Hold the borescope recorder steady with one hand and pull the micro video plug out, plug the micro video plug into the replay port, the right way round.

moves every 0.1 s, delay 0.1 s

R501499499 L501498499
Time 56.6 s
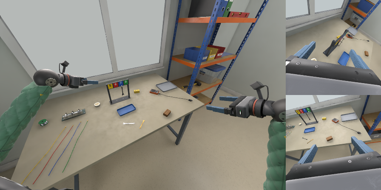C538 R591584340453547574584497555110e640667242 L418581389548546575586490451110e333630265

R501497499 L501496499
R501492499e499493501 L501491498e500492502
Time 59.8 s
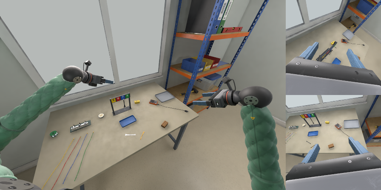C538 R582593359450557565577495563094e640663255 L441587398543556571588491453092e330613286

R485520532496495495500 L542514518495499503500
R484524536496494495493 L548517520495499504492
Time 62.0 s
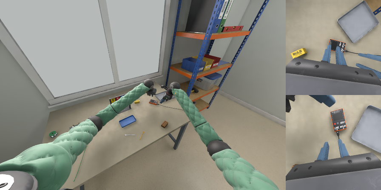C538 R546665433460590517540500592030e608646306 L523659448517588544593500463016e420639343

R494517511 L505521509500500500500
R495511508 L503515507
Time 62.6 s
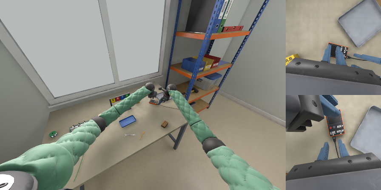C538 R543673438461590517540500592030e603645309 L526669453517588544593500463016e425640343

hold
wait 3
R500497498 L501496498
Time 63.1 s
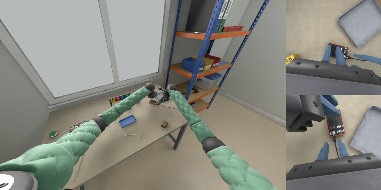C538 R543673438461590517540500592030e602645309 L526669453517588544593500463016e425640343

hold
R501497498
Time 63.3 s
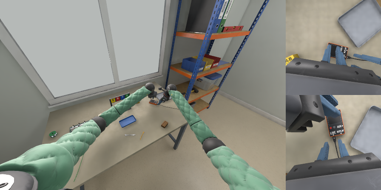C538 R543673438461590517540500592030e603645309 L526669453517588544593500463016e425640343

hold
hold
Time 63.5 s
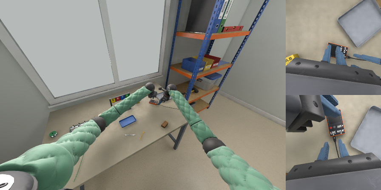C538 R543673438461590517540500592030e603645309 L526668453517588544593500463016e425640343

R498504501500500500497 L501506500
R497509504500500499493 L502514502
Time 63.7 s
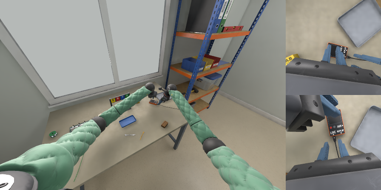C538 R543673438461590517540500592030e603645309 L526669453517588544593500463016e425640343

R496514504 L502518501
R497514503 L501514500500500499500
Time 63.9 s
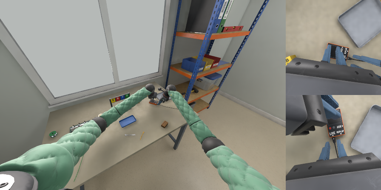C538 R543676439461591517540500592023e602645310 L526672453517588544593500463016e425641343

R498511500500501500500 L500510499
R499506500 L500506499
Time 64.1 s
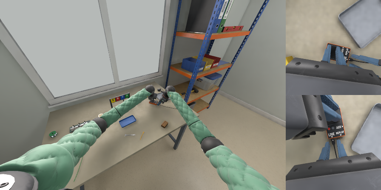C538 R542679439461591517540500592023e601645310 L526676453518588544593500463016e426642342

L500504499
R501499499500500500477 L500506499
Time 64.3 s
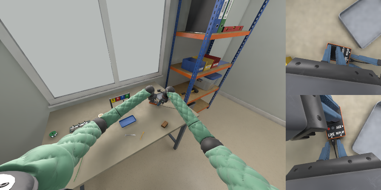C538 R541681440461591517540500592023e600646310 L526676454518588544593500463016e426642342

R501499499 L500509499
L500512499
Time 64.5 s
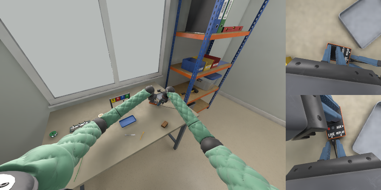C538 R542680440462591517540500592011e600646310 L526677454518588544593500463016e426642342

hold
hold
